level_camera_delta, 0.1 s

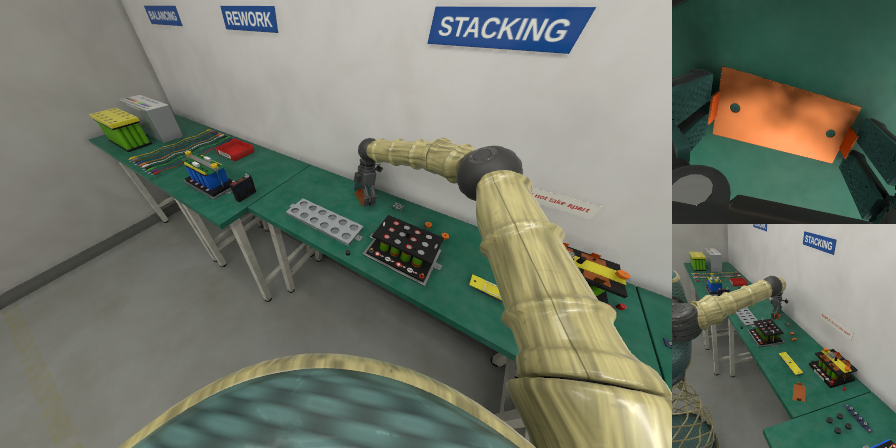R 130 635 828, 0 100 0, 28 0 -96, 112. Camera 644, 0 70 71, 100 0 0

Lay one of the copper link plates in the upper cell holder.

R500503500
